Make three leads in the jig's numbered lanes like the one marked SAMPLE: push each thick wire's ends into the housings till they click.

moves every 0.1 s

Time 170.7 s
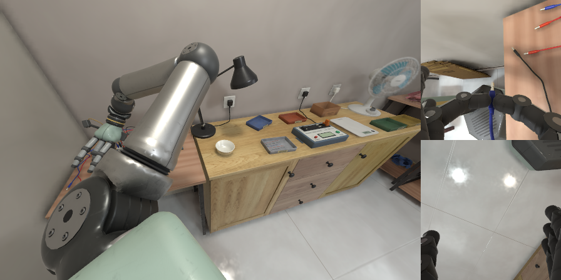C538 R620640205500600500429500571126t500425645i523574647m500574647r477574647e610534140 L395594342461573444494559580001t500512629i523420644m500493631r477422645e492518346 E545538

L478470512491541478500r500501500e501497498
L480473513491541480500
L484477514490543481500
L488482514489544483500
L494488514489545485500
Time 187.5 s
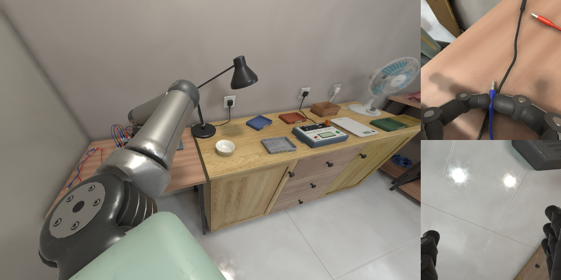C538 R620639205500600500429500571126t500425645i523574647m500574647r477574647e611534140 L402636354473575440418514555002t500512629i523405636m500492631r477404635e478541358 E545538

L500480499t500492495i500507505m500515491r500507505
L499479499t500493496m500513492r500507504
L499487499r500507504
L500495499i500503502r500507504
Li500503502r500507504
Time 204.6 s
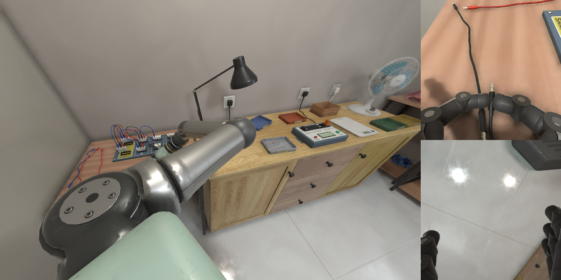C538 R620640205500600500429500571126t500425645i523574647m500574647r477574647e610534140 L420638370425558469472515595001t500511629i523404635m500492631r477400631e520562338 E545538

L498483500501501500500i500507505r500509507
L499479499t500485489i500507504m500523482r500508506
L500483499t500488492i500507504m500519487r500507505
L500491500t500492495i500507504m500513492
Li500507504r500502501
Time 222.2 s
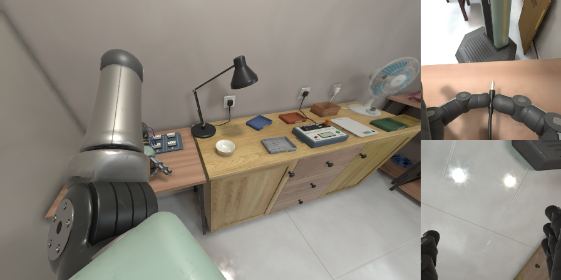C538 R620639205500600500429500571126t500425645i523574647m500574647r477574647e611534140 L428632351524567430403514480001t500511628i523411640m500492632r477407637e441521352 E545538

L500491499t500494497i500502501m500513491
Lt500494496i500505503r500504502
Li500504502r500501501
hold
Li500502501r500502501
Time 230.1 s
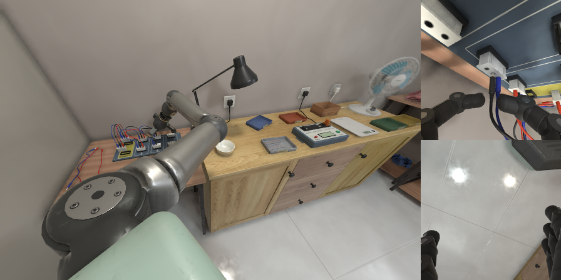C538 R620639205500600500429500571126t500425645i523574647m500574647r477574647e610534140 L415624427442578524462500408011t500515629i523398629m500487631r477401632e501567351 E545538

hold
Lt500495500m500506500
Lt500496500m500506500
Lt500496500m500506500
Lt500498498m500505497
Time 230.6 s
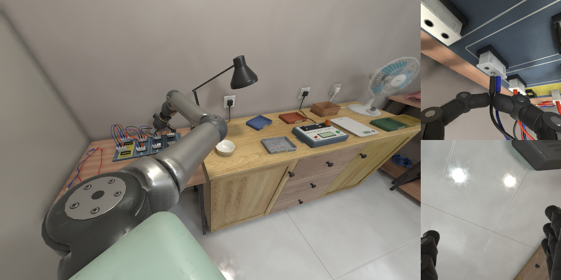C538 R620639205500600500429500571126t500425645i523574647m500574647r477574647e610534140 L415623427442578524462500408001t500511630i523397629m500493632r477401633e501567351 E545538

Lt500496497i500503503m500507495r500498498
Li500504504m500508495r500499499
L500502499i500505504m500507496
L500504499i500502501
L501506499r500498498
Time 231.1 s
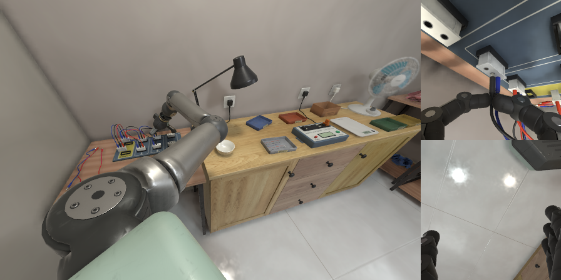C538 R620639205500600500429500571126t500425645i523574647m500574647r477574647e610534140 L415624427442577525462501408000t500511629i523402633m500493631r477403634e501568351 E545538

L501508500i500501501
L499510500
L498511500
L498511500
L498510500
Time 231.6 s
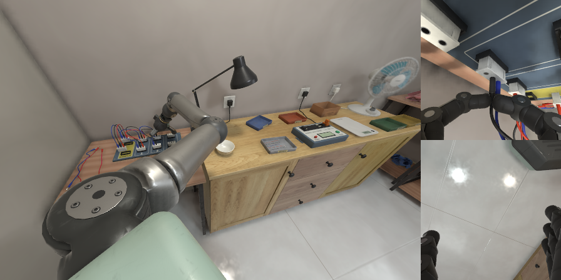C538 R620640205500600500429500571126t500425645i523574647m500574647r477574647e610534140 L415625428442577525462501408000t500511628i523403634m500493631r477405635e501569351 E545538

hold
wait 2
L499506500m500507497r500497498
L499503499t500498500i500497498m500503499
L501502499t500504501i500495496m500495500r500496497
L504501499t500507501i500495495m500492500r500495496
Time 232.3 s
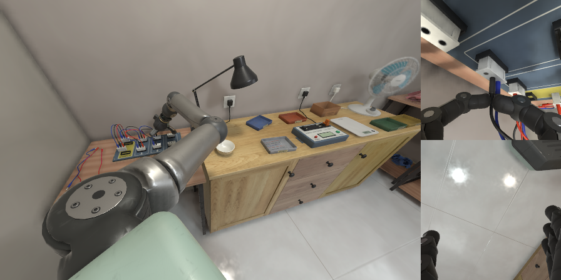C538 R620639205500600500429500571126t500425645i523574647m500574647r477574647e610534140 L415625427442578524462500408001t500511628i523401632m500492630r477402634e501569351 E545538

L515497498t500507501m500491500r500495496
L523490496501498499500i500498498m500495500
L522481486505488495500t500502500i500498498
L513476474509477490500
L503477467512467487500r500498498
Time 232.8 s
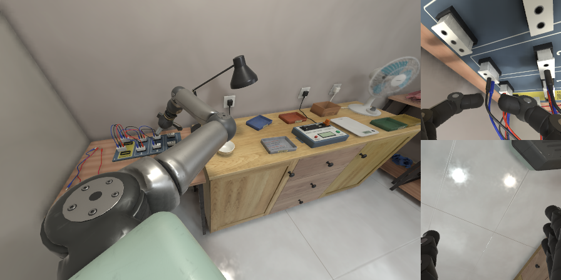C538 R620639205500600500429500571126t500425645i523574647m500574647r477574647e610533140 L424619421444580520479510403015t500517629i523401633m500484630r477399631e508562347 E545538

L496480465513460486500e499461502
L492482466513457486500i500497498e491459504
L491483467513455488500e486458504
L490485468511454490500i500496496
L489486469510454492500
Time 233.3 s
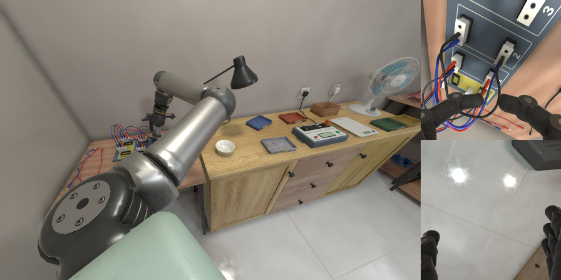C538 R620639205500600500429500571126t500425645i523574647m500574647r477574647e610534140 L421609403456590500558529424016t500518629i523399631m500484630r477399631e503541348 E545538

L487488470509453494500i500498498
L486489470508452496500
L485490471506452498500
L483492471505452499500e467470502
L481493472503452501500e464471501
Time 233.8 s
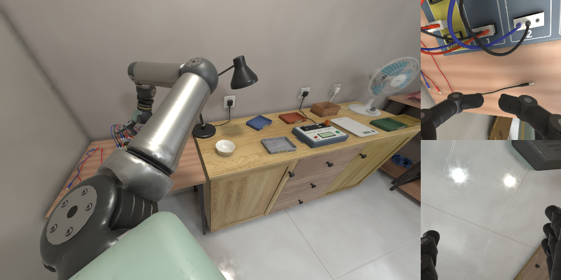C538 R620639205500600500429500571126t500425645i523574647m500574647r477574647e610534140 L414604386471594480595530503016t500518629i523397629m500484630r477399631e489524350 E545538

L479494471501452503500e462475501
L478496473500452505500e460479500
L477498474499453507500e457481498
L476499475497453509500
L475500475495453511500
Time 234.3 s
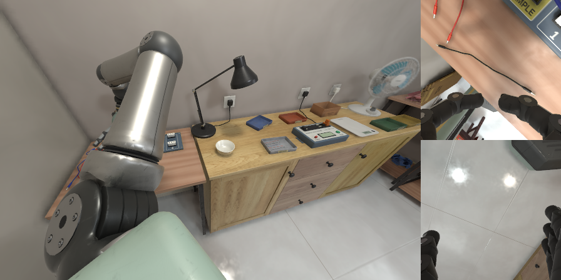C538 R620639205500600500429500571126t500425645i523574647m500574647r477574647e610534140 L403602372488591461553539576016t500518629i523397629m500484630r477399631e467512349 E545538

L474502476493454512500
L474504476492455513500
L475506477490456515500
L475508477489456517500
L475511478487458518500
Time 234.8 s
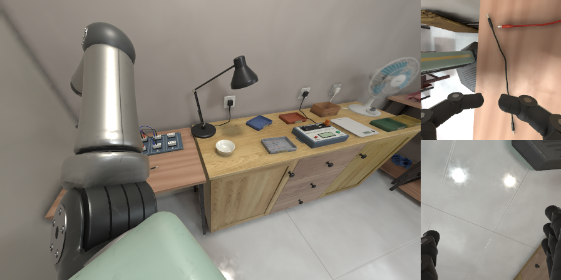C538 R620639205500600500429500571126t500425645i523574647m500574647r477574647e611534140 L389604359506583444468555577016t500518629i523397629m500484630r477399631e440510345 E545538

L475514479485459520500
L476518481484461521500
L476521482483462522500
L477525483481463523500
L478527485480465523500
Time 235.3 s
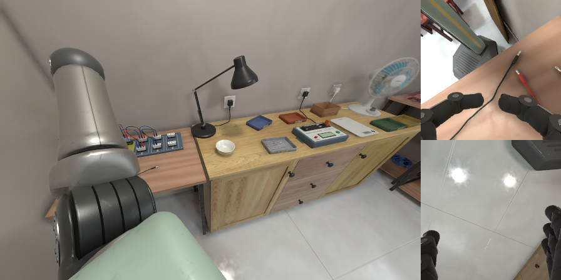C538 R620639205500600500429500571126t500425645i523574647m500574647r477574647e611534140 L376614349524569431410543512016t500518629i523397629m500484630r477399631e418522343 E545538

L480527487481470522500
L483526488483476519500
L489524491489486512500
L494521495496495505500
L498511497
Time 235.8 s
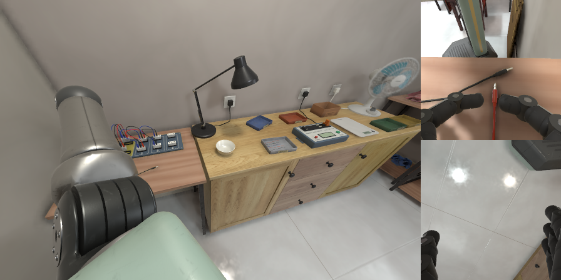C538 R620639205500600500429500571126t500425645i523574647m500574647r477574647e611534140 L369627344533559426406515470016t500518629i523397629m500484630r477399631e409542343 E545538

hold
L500499499
hold
L500501499
L502506496502500501500
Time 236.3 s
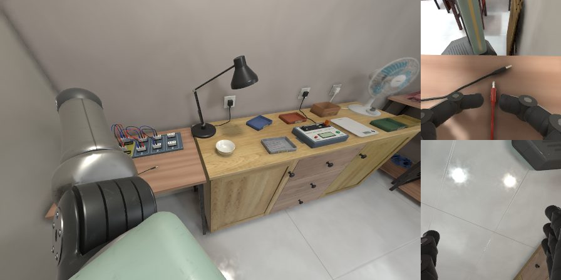C538 R620639205500600500429500571126t500425645i523574647m500574647r477574647e611534140 L369629344532559426406514470016t500518629i523397629m500484630r477399631e408543343 E545538

L503512492504500501500
L503514490505500501500
L503514491505500502500
L502512494
L501508496
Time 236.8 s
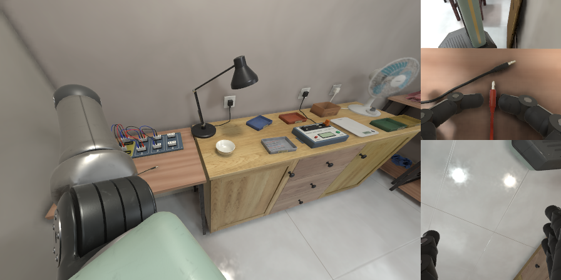C538 R620639205500600500429500571126t500425645i523574647m500574647r477574647e611534140 L370637340531565430405514471016t500518629i523397629m500484630r477399631e409540343 E545538

L500504498
L500502499
hold
Lt500499501m500501500r500498498
Lt500496501m500505500
L501502499
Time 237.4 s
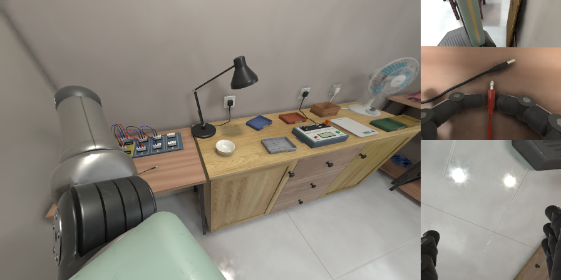C538 R620639205500600500429500571126t500425645i523574647m500574647r477574647e611534140 L370638340531565430405513471011t500515628i523397629m500487630r477399630e409541343 E545538

Lm500505500
Lt500497501m500505500
Lt500497500m500505500
Lt500497500m500505500
Lt500497500m500504500
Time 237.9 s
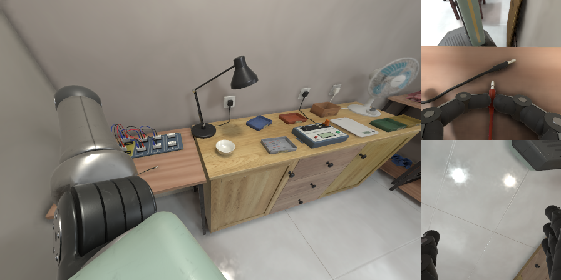C538 R620639205500600500429500571126t500425645i523574647m500574647r477574647e611534140 L370638340531565430405513471002t500512628i523397629m500492631r477399631e409541343 E545538

Lt500498499i500501501m500505497r500499499
Lt500493495i500505504m500514490r500501501
Lt500487491i500506505m500522482r500504504
Lt500486490i500506505m500523481r500507506
L500500499t500485490i500506505m500524480r500508506
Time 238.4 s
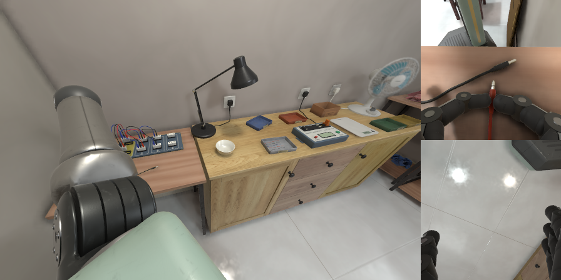C538 R620639205500600500429500571126t500425645i523574647m500574647r477574647e611534140 L370638340531565431405514471002t500512628i523403634m500493631r477401632e408541343 E545538

L500494499i500506505m500525480
L500486498500500500500i500507505r500507505
L500479498t500484490i500507504r500507505
L500479499t500487492i500507504m500521485r500507504
L499486499t500491495i500507504m500516490r500507504
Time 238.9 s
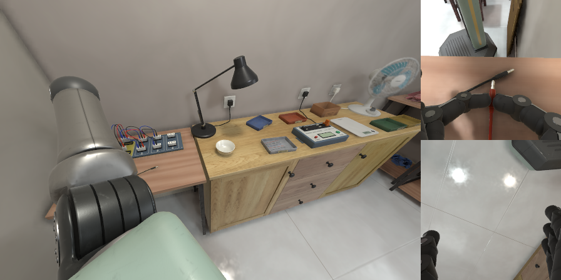C538 R620639205500600500429500571126t500425645i523574647m500574647r477574647e611534140 L370630340531565431405514471001t500512629i523413641m500493632r477412640e410535342 E545538

Lt500493495i500507504m500513491r500507504
Li500507503r500507504
L500499499r500507504
L500497499501501499500i500503501
L500488496504506496500
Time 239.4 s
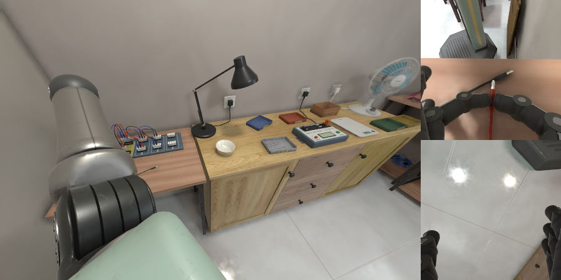C538 R620639205501600500429500571126t500425645i523574647m500574647r477574647e611534140 L370629339531565431405516473001t500512629i523421645m500493632r477421645e410534342 E545538

L500478493508512492500
L501466491512519488500
L501458489515524485500t500492495m500514490
L501452489516528483500t500490494m500516489
L502452491516532482500t500488492m500519486
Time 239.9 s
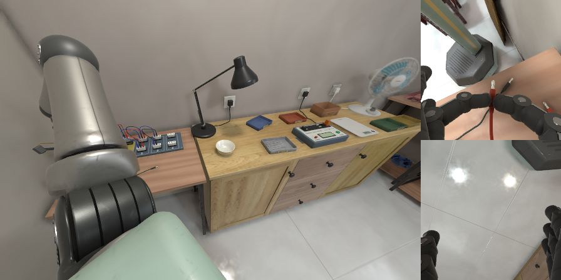C538 R620639205501600500429500571126t500425645i523574647m500574647r477574647e611534140 L370608335521575437411541520001t500512629i523422645m500493632r477421645e421515340 E545538

L503455496516535482500t500487491m500521484
L505458503516537483500t500486490m500523482
L508464509514539484500t500484489m500525480
L509468514513541484500
L510472520512542485500
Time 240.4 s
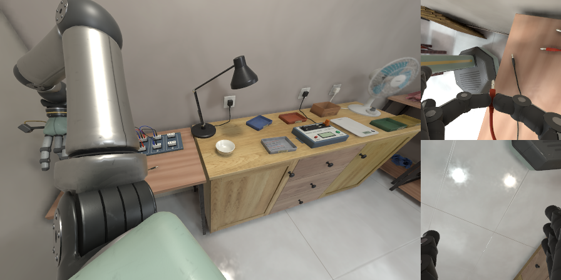C538 R620639205500600500429500571126t500425645i523574647m500574647r477574647e611534140 L374588340504587451467548581001t500511629i523422645m500493632r477421645e440501339 E545538

L511476523510542486500m500525479
L512480524508543488500
L513483523507544489500
L514487522506545491500
L515490520505546492500
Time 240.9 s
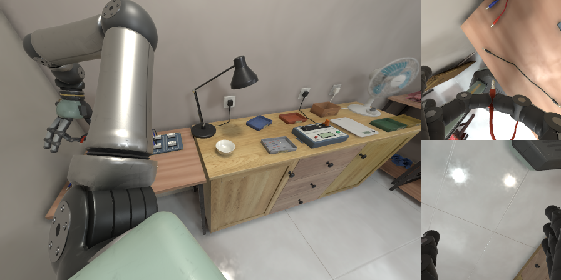C538 R620639205500600500429500571126t500425645i523574647m500574647r477574647e611534140 L381579353487593467549535580001t500511629i523422645m500493632r477421645e458501342 E545538

L515494517503546494500
L516497514502546495500
L517500512500547497500
L517503511499547499500e541519504
L517506510497546501500e541513497
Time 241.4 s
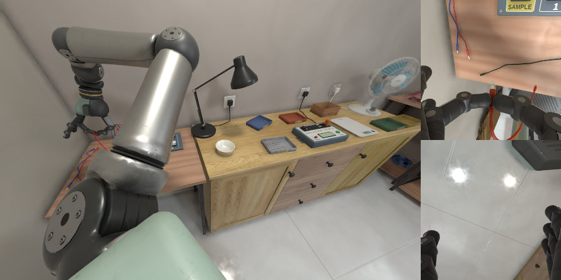C538 R620639205500600500429500571126t500425645i523574647m500574647r477574647e610534140 L390580362471595486594531512001t500511629i523422645m500493632r477421645e480511346 E545538

L518508508496546502500e541516496
L521510507494547504500e543526498
L524513508493545506500e543531497
L527516510492544508500e545534492
L531518510491543509500
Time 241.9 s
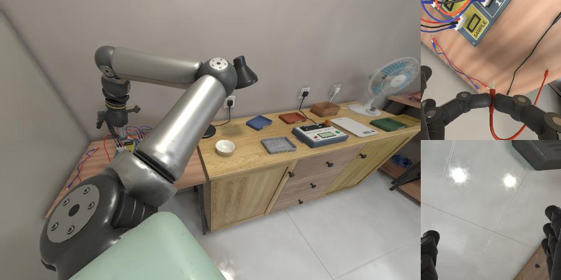C538 R620639205500600500429500571126t500425645i523574647m500574647r477574647e610534140 L404587367456590505566536434001t500511629i523422645m500493632r477421645e503525344 E545538

L536521511490541510500
L540524512489538511500
L543526512490534511500
L545528513490531511500e540550465
L545529516490528511500e536548462
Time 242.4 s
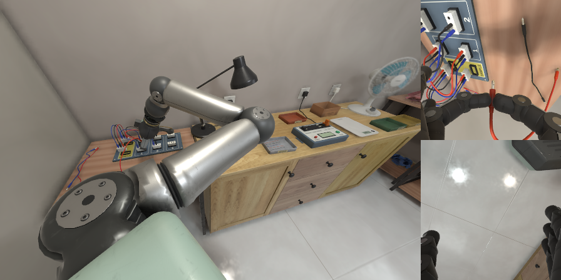C538 R620640205500600500429500571126t500425645i523574647m500574647r477574647e610534140 L427601375446582520502525403001t500511629i523422645m500493632r477421645e527550330 E545538

L543531520490526511500
L536531528490525512500t500486490i500501501m500523481
L526530537491524512500t500489492i500503501m500518486r500501500
L505525546493518509500t500492495m500514490r500502500
L485519550495513506500i500501500
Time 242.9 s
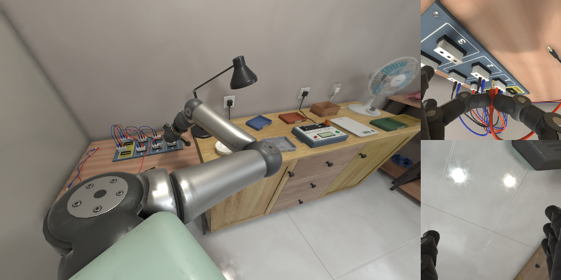C538 R619640205500600500429500571126t500425645i523574647m500574647r477574647e610534140 L439616394441575530460505409001t500512629i523425646m500493632r477423645e533570319 E545538

L472514544497508504500t500490494m500517488e475510533
L469511533498505502500t500489492i500498500m500519486e475505531
L472508519t500487491m500521484r500499500e480504523
L477506508t500486490i500499500m500523482e486505514
L487502502m500522482e493504506
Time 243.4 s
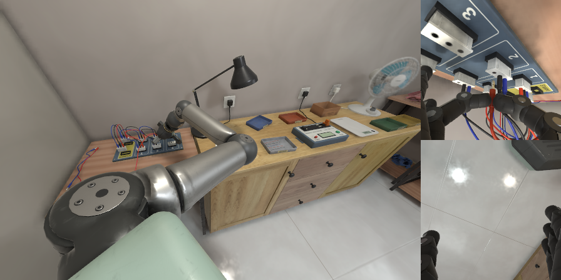C538 R620640205500600500429500571126t500425645i523574647m500574647r477574647e610534140 L426622406441574532454501411001t500512629i523422645m500493632r477422645e522575333 E545538

Lt500490493i500502500m500517487r500502501e499501501
Lt500493495m500513491
L499499500i500501500
Li500499500r500500499
hold
